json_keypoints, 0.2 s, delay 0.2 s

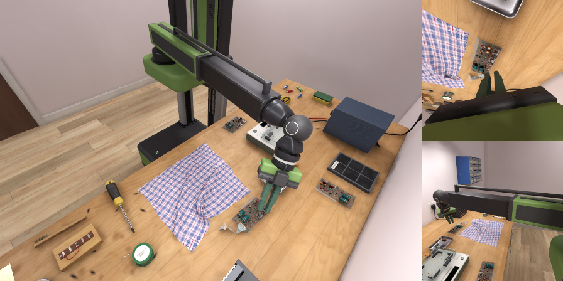R 318 843 71, 47 13 -87, -50 85 -14, 11. Camera 654 931 646, -51 -49 -70, -71 70 3
{"arm": {"points": [261.8, 827.6, 176.2, 325.6, 830.1, 73.4, 310.1, 856.5, 69.1]}}

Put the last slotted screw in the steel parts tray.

{"arm": {"points": [262.5, 827.5, 154.3, 326.3, 830.1, 51.5, 310.8, 856.5, 47.3]}}
